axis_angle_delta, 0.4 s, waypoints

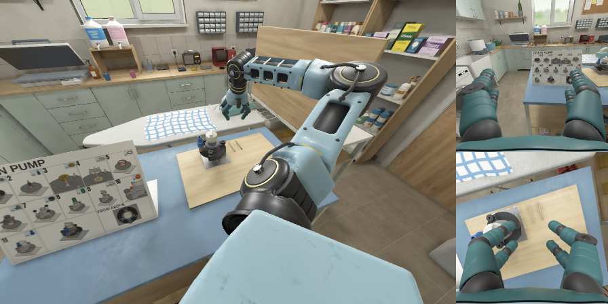R 312 -647 1093, 17 -29 -94, -86 -51 0, 50, tips 18 -33 131, 19 33 131, -19 33 131, -19 -33 131. L 369 362 1201, 78 -63 -7, -63 -77 -6, 112, tips 19 66 131, 19 -66 131, -19 -66 131, -19 66 131. Base. Head -65 42. Camera 86 -77 1423, 31 -67 -67, -91 -42 0

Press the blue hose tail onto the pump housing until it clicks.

done
